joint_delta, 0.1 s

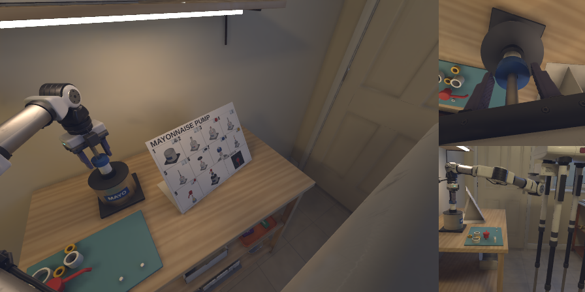R joints -43 104 90 78 76 93 -62, 831 34 212, -1 0 -100, 45 -89 0, 59. Torso joints 688. Base. Camera 239 -49 639, 62 -44 -65, -58 -82 0

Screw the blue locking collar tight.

R500500500500500500501479 B500500500
